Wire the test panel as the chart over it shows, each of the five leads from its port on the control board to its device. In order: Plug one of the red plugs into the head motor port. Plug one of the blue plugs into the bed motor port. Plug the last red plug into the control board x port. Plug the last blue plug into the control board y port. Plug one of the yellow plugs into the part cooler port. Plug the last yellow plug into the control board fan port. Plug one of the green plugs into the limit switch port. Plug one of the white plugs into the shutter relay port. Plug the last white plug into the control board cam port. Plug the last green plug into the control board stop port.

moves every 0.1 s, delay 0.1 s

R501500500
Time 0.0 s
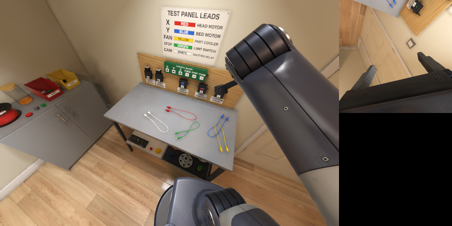C549 R575553323568557547461474588110e552533215

B500503500
B502510500
B504519500
B505529500
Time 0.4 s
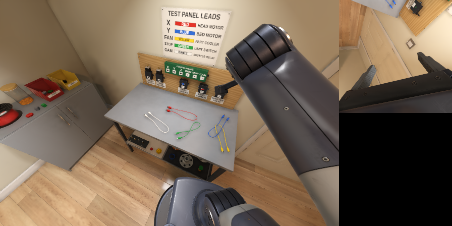C549 R575553324568557547461474588110e552533214

B506538500
B508546500
B509552500
B510558500
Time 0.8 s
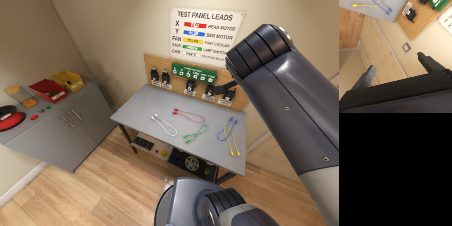C549 R575553323568557547461474588110e554533213

B510563500
B511565500
B512567500
B512568500
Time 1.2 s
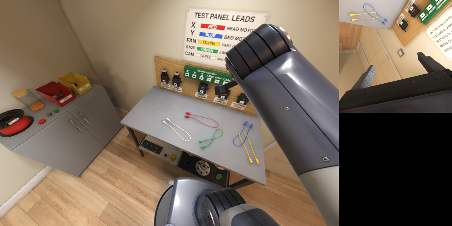C549 R575553323568557547461474588110e555533213

B511567500
B510564500
B510560500
B510554500
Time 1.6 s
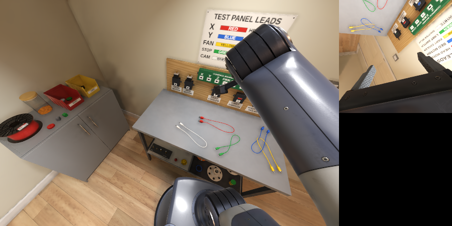C549 R575553323568557547461474588110e555533213

B509548500
B507539500
B505532500
B503522500
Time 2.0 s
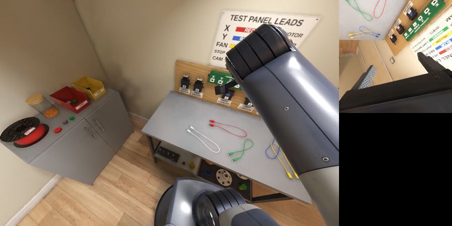C549 R575553323568557546461474588110e554533213

B502512500
hold
hold
hold
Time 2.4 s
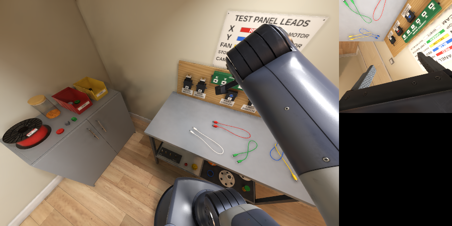C549 R575553323568557546461474588110e552533214

hold
hold
hold
R498513509495501504460
R496527519491501509460
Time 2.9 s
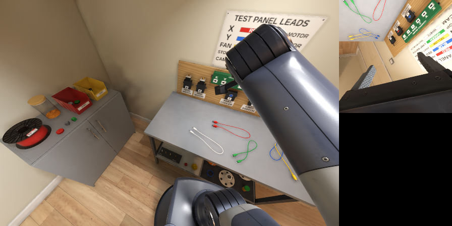C549 R575553323568557547461474588110e552533214

R495541529487502514460
R495549532485503518460
R495554533485504520460
R497556532485505521460
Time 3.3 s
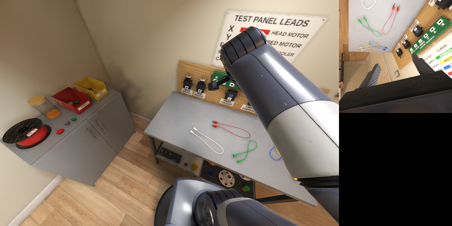C549 R573569334556576533468484593077e546528231

R499557531487506523460
R500555529490506523466
R502556528491508525500
R504555528492509525500
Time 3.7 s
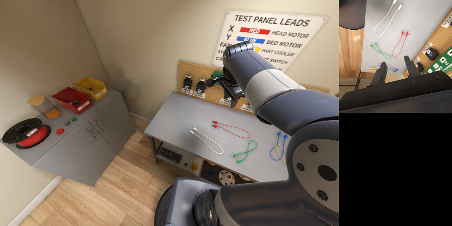C549 R572594348529595512480493598041e546526258

R507555527494510525500
R510554526497511525500
R513553525499513526500
R516552525500514526500
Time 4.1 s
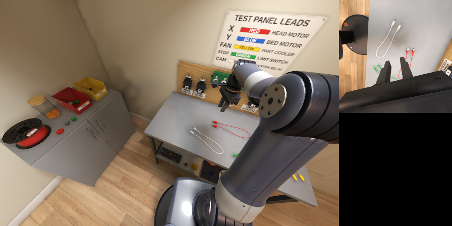C549 R575618360492600501497498600025e555533283

R519551523501514524500
R521552520503514522500
R520552517504514519500
R519550513503513515500
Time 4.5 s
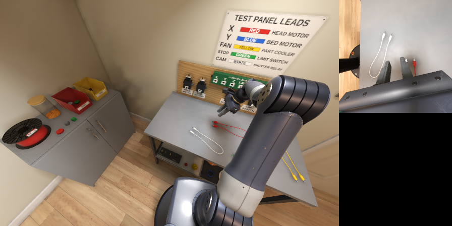C549 R583641370457590508518500598025e572547300

R512540507502508509500
R506529502502504504500
R501514500501502501500
hold
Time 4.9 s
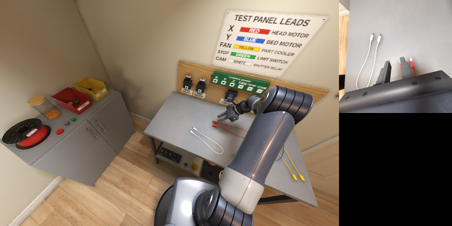C549 R589659374445582517531500595025e584559308

R500499499
hold
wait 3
R499498498
hold
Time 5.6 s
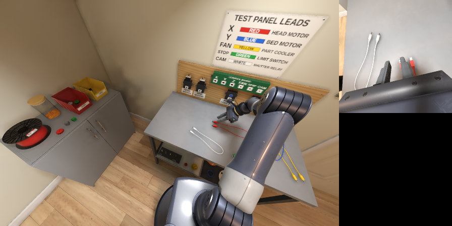C549 R589661374446582518532500595025e584560308

hold
hold
R502512501
R504525503501501500500
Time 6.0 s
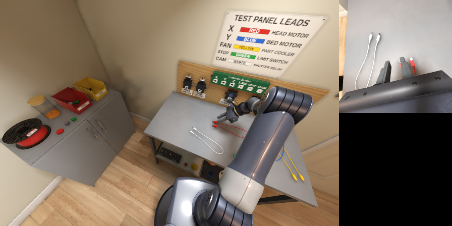C549 R589661374446582518532500595025e584559308

R505533503
R505534502500501500500
R504529501
R502523500500501500500
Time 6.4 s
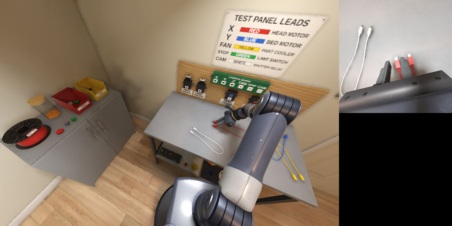C549 R591675375445582519533500595025e588568313

R501518499
R500514499
R500508499
hold
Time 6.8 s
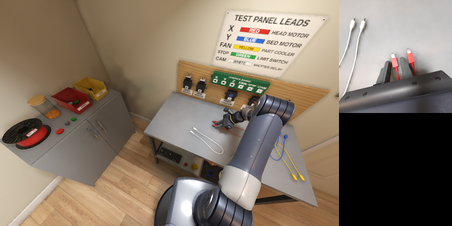C549 R591683375445582519533500594025e590573315

hold
R500499500500500499474
hold
hold
hold
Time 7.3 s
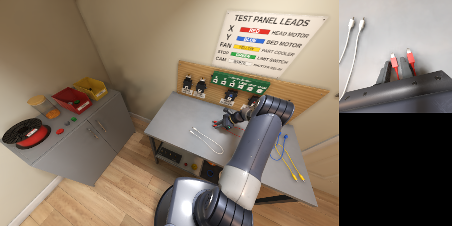C549 R591683375446582519533500594025e590574315

hold
hold
hold
hold
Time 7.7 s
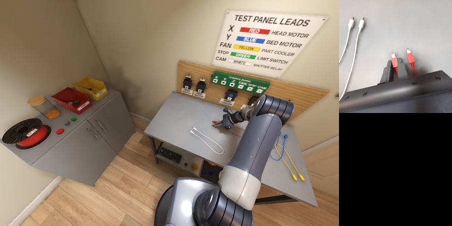C549 R591683375446582519533500594012e590574315

hold
hold
R500485499
R499470501501501501500
R491463506500504504500
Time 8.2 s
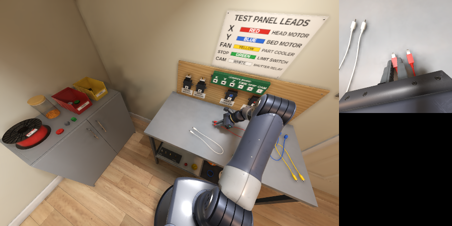C549 R591679375446582519534500594011e589572315

R481465513499508508500
R470470523499513513500
R461478530499518518500
R459484534498520521500
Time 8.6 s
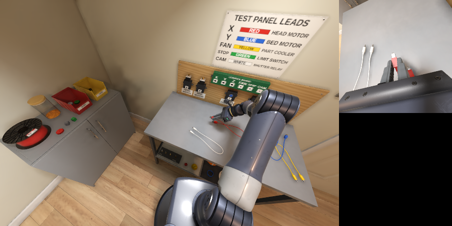C549 R582665383438574528547507588011e585566313

R462488533497520522500
R464488532496520523500
R467488530495519523500
R470489529494518523500
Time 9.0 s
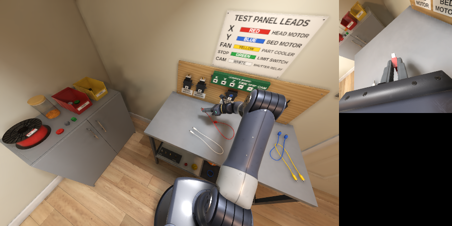C549 R566660398428554544565529570011e580568317

R472489529493518524500
R476489526493517524500
R479490525492517524500
R482491524491517524500
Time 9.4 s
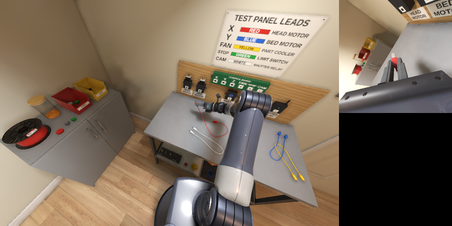C549 R554655410426533559565559548011e576573322

R483492524491516524500
R487493523492515525500
R490495522492515524500
R493496523491514525500
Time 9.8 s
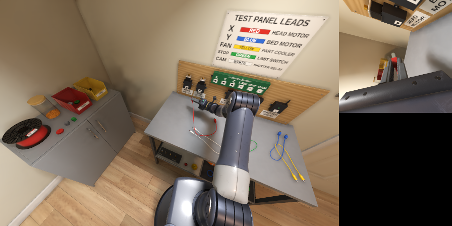C549 R548652421433515573546585525011e571577327

R495498524490514525500
R499500526491513525500
R502501527492512523500
R506501527494509518500
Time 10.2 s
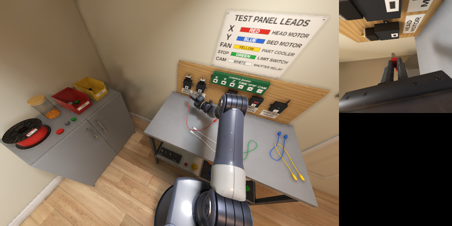C549 R546652433445503584514599506011e566583331

R507499523496506511500
R506499513498503505500
R502499504
hold
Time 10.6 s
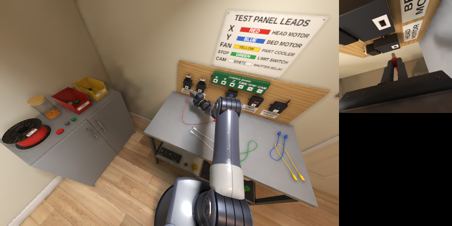C549 R549652441452500587500600500011e564590334

hold
hold
hold
R495499505
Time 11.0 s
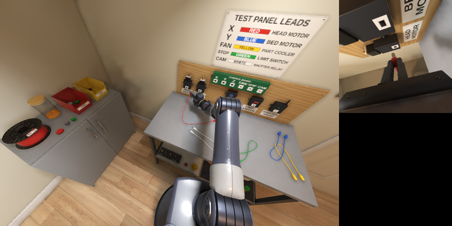C549 R548652441452500588500600501011e564590334

R489500511
R485501515
R484501517500501500500
R484500517
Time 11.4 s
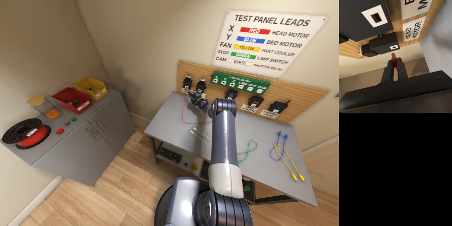C549 R543653446451499587500600501011e561593335

R486500515
R492500511
R498500508
R501498506
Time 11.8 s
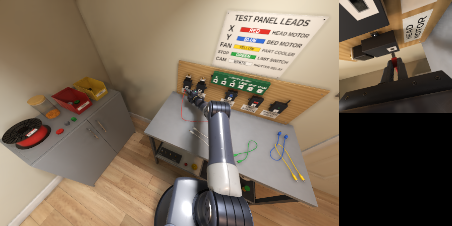C549 R539653453452500588500600500011e558598337

R502498504
R503499504
R504500505
R504499506
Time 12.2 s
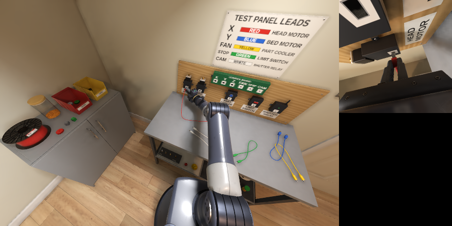C549 R540653456452500588500600501011e558601338

R504499506
R505499509
R506498510
R505498509
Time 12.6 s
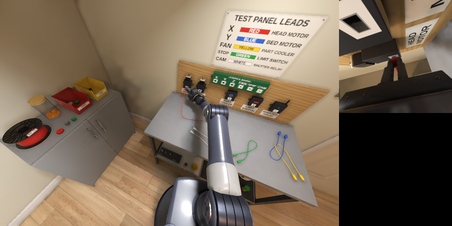C549 R541653458451499587500600501011e559605339

hold
R501498501
R500498498
R500499497500501500500
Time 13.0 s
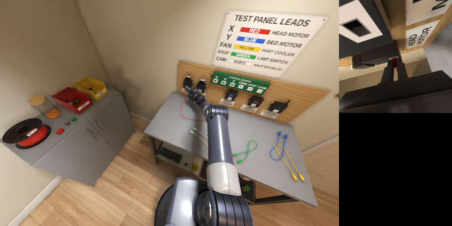C549 R541653459452500588500600500011e559605338

hold
hold
R501499498500500500514
hold
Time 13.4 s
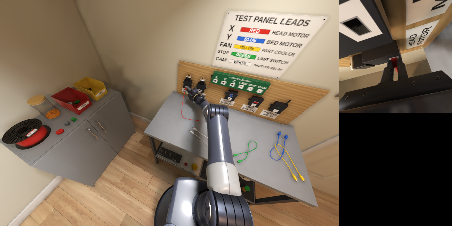C549 R541653458452500588500600500012e558604338

hold
R500498499
R501498497
R506498488
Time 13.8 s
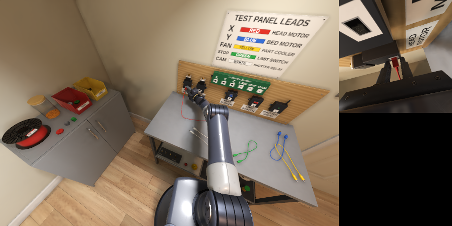C549 R541653458452500588500600500025e558604338

R511496478
R510485470
R507474465499500499500
R514468459498500496500
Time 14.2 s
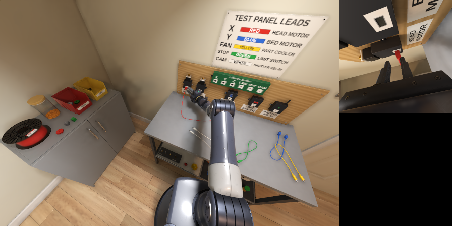C549 R545649448453500588500600500025e560595336

R525471456497500492500
R539482460495500489500
R549493466493501487500
R556501470492501485500
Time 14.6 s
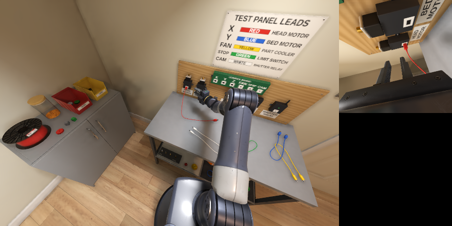C549 R557640431454511588513599494025e566572326

R557506472491501485500
R558509472491502485500
R559509473492503485500
R558509474492503485500
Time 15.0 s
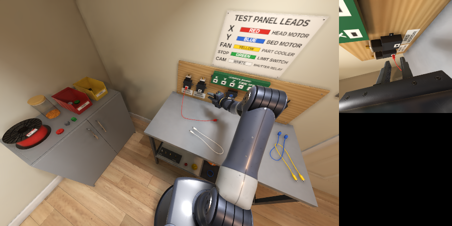C549 R582643419462532587534592481025e577564316

R559510473492503485500
R559510473493503486500
R558510474493503486500
R559510475493504486500
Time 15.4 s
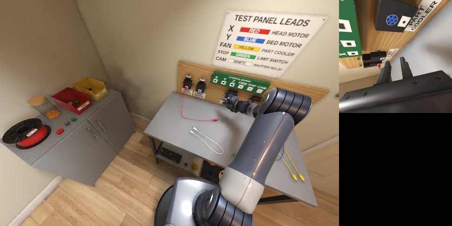C549 R608647407474549583552580469025e585561308

R559509474493504486500
R559509473492504486500
R561508473493504486500
R560508473493504487500
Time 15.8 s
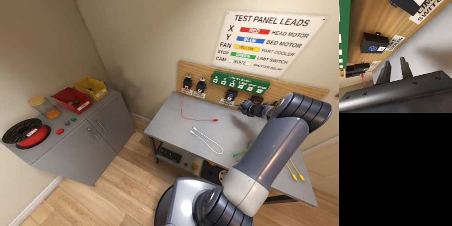C549 R634652395490562578565564458025e593561303

R558508473493505487500
R558506473494505487500
R559506472494504486500
R559505471493504486500
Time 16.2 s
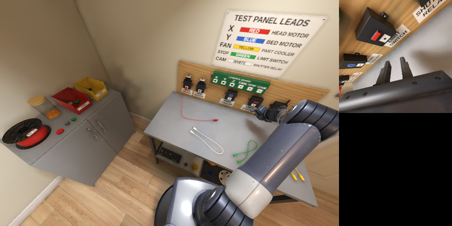C549 R660655383508569572572546448025e601564298

R558504471493505487500
R558503469494505487500
R556504469494505488500
R556504467494505487500
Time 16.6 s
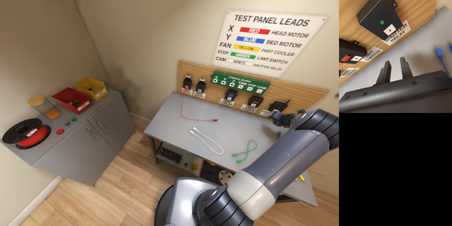C549 R685657370526573563576526440025e608569293

R555506466493505487500
R552512466494505488500
R545519468494504489500
R528522478496503493500
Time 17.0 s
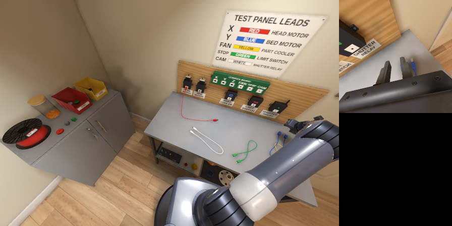C549 R708662355543572554574506433025e616577289

R514521489498502496500
R504513496
R500504498
hold
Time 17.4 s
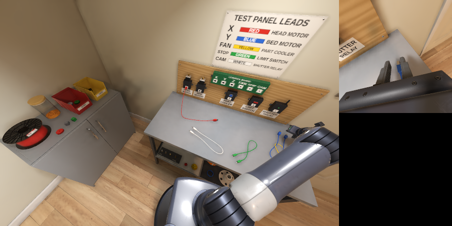C549 R714669351548572551573500432025e620585288

hold
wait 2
R498499500
hold
hold
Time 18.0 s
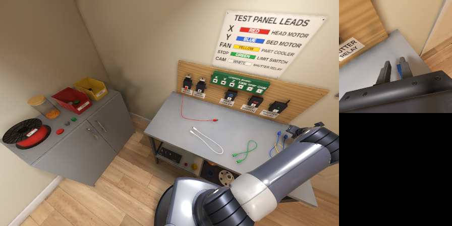C549 R714669351548572551573500431025e620584288

R499499500
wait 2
R500510497
R500522494500501500500
R500524494
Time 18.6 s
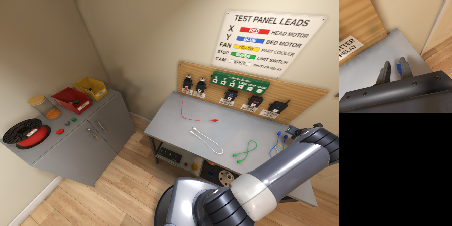C549 R714672350548572551573500431025e621585288

R500520496500501500500
R500515498
R499512499
R499507499
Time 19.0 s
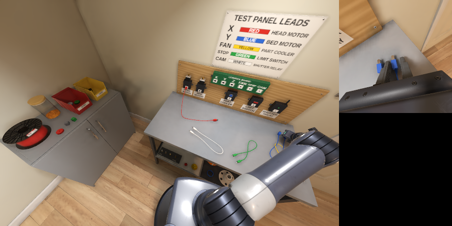C549 R714681349548572550572500430025e622591288

hold
hold
R499499500500500500474
hold
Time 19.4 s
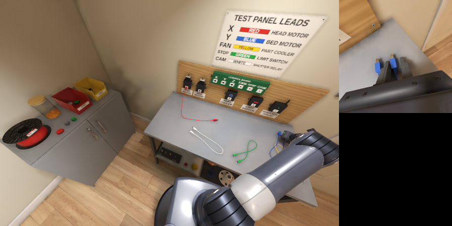C549 R714682349548572550572500430024e623592288

hold
hold
hold
hold
R498485500
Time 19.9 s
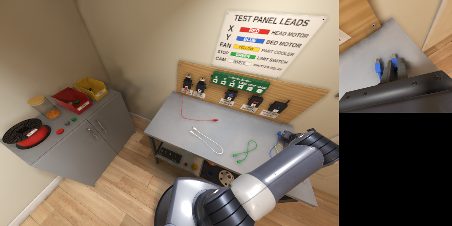C549 R714682349548572550572500430011e623592288

R498470500501499501500
R496460499502498502500
R493458498502498503500
R489452499501497503500
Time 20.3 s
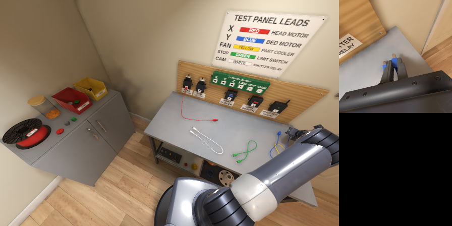C549 R713670349546572552573503432011e621585287

R484448498501497503500
R479446497501497504500
R476446496500497504500
R475447496500496504500
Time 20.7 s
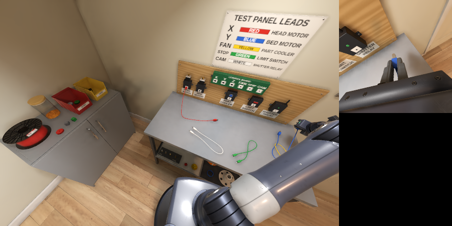C549 R706648348540573555575507435011e614570283

R473445496501496504500
R474447495500496503500
R474445495500496502500
R475445496501497502500
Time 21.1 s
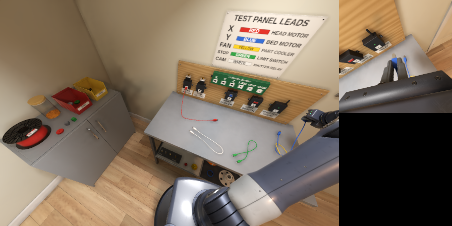C549 R695625346534575557579511439011e604555278

R477444496501497501500
R479445497500496499500
R482443498501497499500
R486443498501497498500
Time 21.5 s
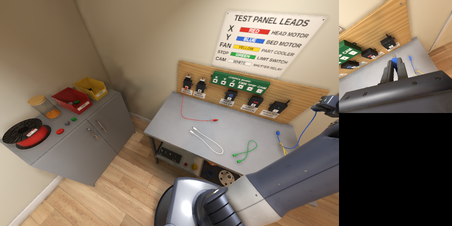C549 R685601345531574560581512443011e593544274

R489440499502497497500
R491440499502498496500
R493440499502498495500
R494440499502498494500
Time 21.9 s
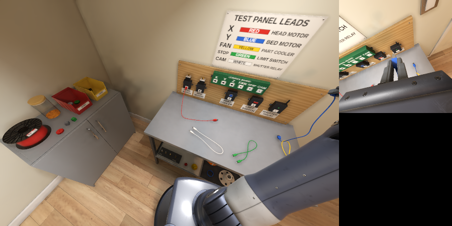C549 R681575345532571562584509446011e587539271

R494441498502499494500
R492444497502499494500
R491445495502499494500
R491458495501499495500
